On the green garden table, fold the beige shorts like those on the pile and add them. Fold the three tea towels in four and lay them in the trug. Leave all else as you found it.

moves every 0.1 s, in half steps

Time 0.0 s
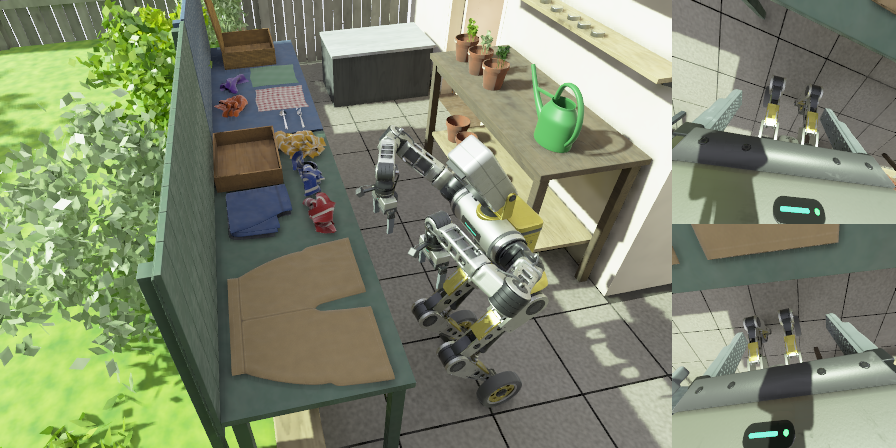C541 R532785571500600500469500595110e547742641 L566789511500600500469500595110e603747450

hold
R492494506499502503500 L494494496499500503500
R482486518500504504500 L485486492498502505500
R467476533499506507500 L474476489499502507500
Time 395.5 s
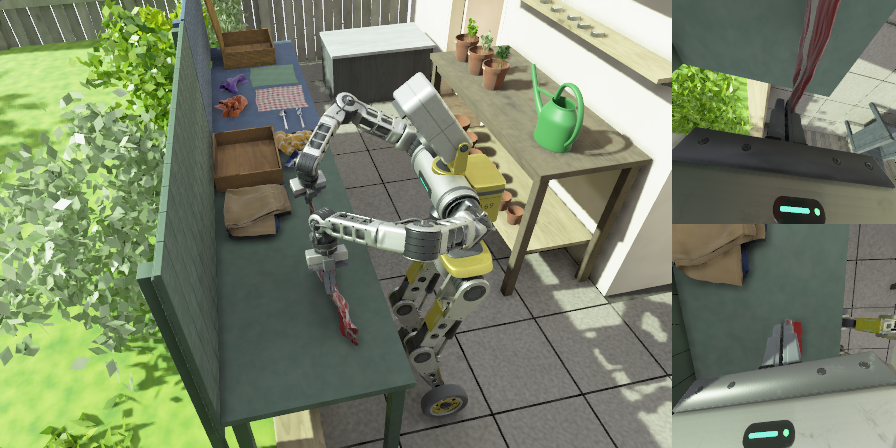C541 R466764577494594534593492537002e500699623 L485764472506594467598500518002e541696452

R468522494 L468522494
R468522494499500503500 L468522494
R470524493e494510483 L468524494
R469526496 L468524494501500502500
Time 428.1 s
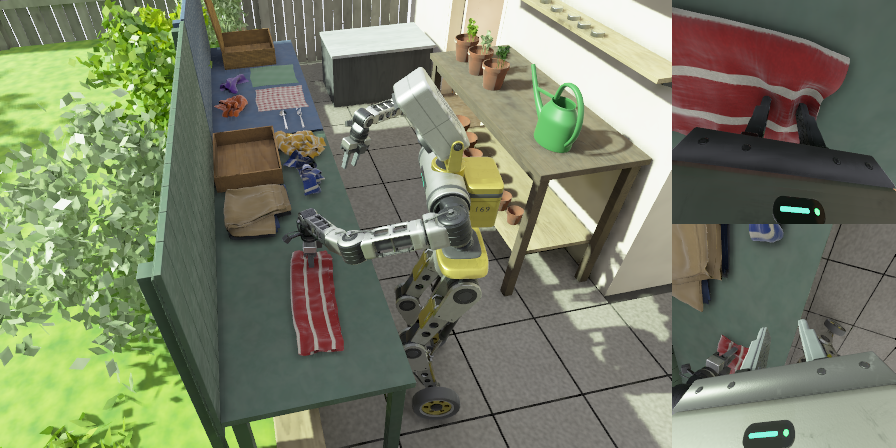C541 R504773643474597501576520562040e574730688 L466828565500600500498500600036e504752507

L501510497499500498497
hold
L500510496498500501497
hold
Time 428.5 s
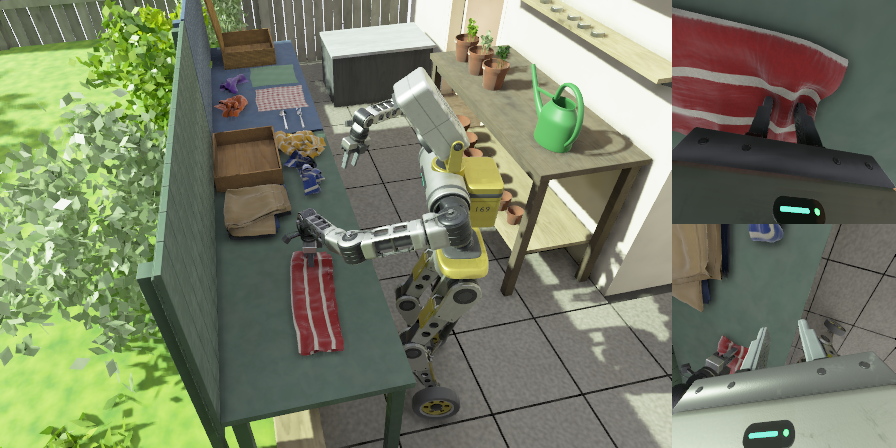C541 R504773643474597501576520562040e574730688 L466828565500600501498499600031e504752506

L500510496497500499497
hold
L501510497497500499497
hold
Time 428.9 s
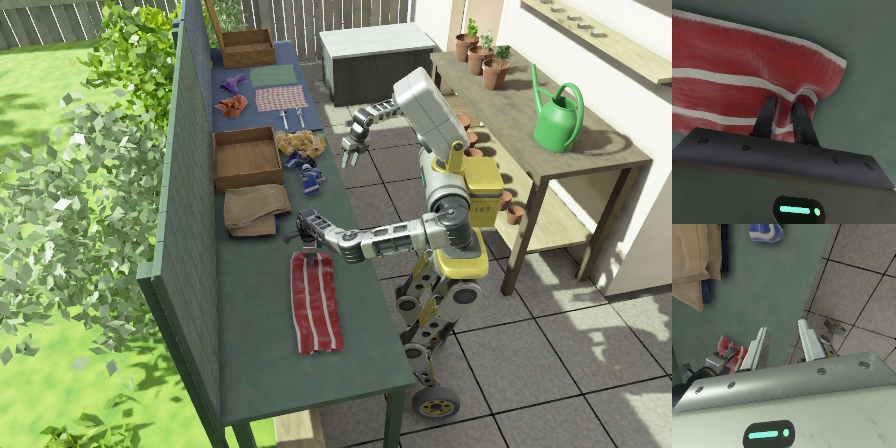C541 R504773643474597501576520562040e574730688 L466828565500600500498500600025e504752507

L502510495498500501497
hold
L500510496499500498497
hold
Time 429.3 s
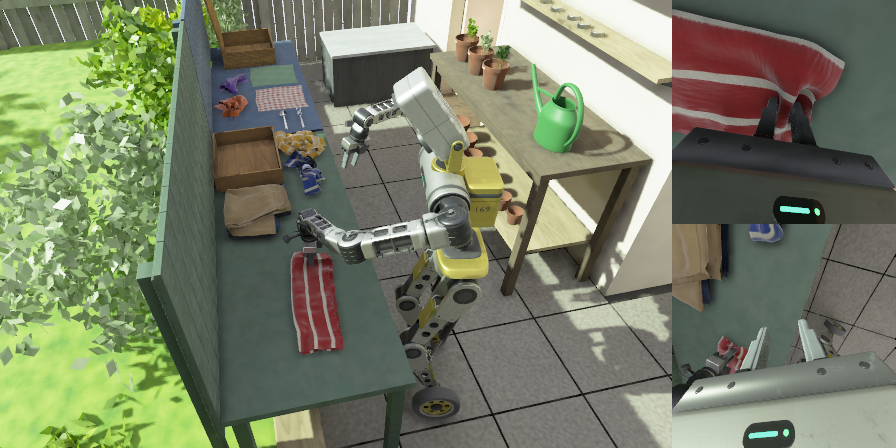C541 R504773643474597501576520562040e574730688 L466828565500600501498499600020e504752506

L501510497497500499497
hold
L503510496498500501496
hold
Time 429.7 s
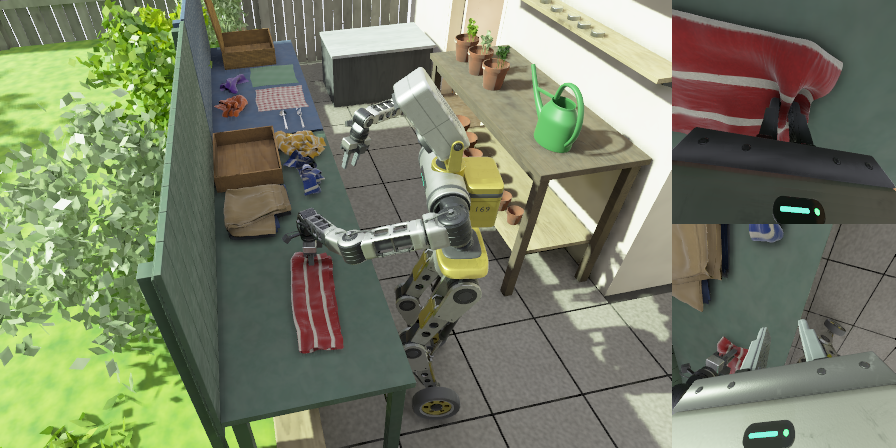C541 R504773643474597501576520562040e574730688 L466828565499600500498500600015e504752506

L500510496499500498493
L500510496499500498493
L503510496497498499494
L503510496497498499494
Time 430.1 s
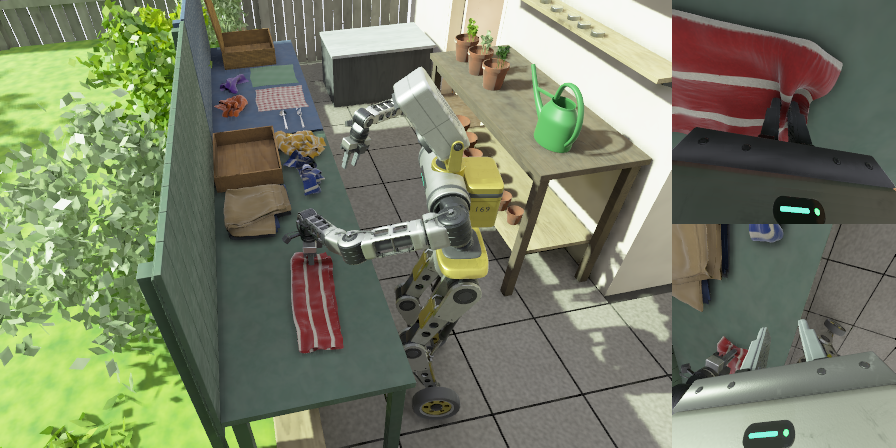C541 R504773643474597501576520562040e574730688 L466828565500600501498499600011e504752506

L500510496497500499494
L500510496497500499494
L500510496498500501495
hold
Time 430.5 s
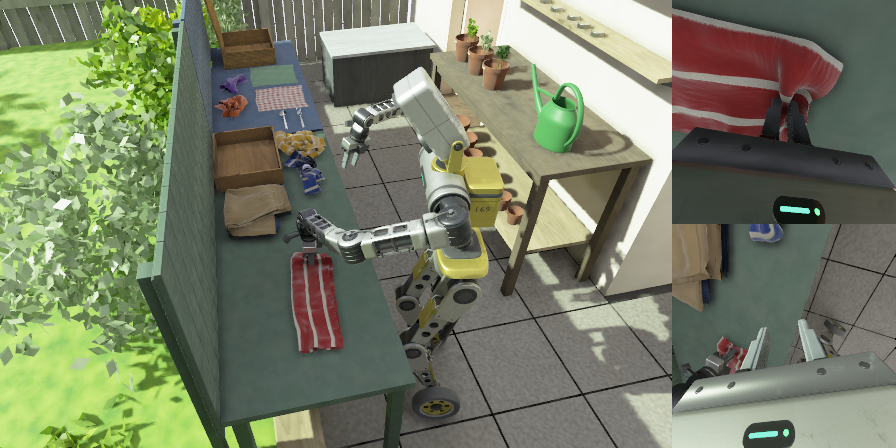C541 R504773643474597501576520562040e574730688 L466828565500600500498500600011e504752507

hold
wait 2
L501498493
L502488490
L501472488499498498500
